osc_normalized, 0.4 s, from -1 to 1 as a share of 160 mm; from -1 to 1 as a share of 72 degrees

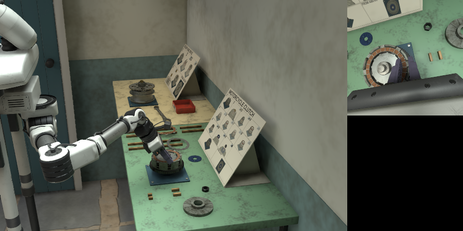R 714 -104 96, 56 0 -83, 0 -100 -1, 16. Base. Camera 483 -1480 848, 17 91 -38, 98 -18 -1

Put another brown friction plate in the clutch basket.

[0.000, 0.000, 0.000, 0.000, 0.000, 0.002, 0.43, 0.000, 0.000, 0.000]
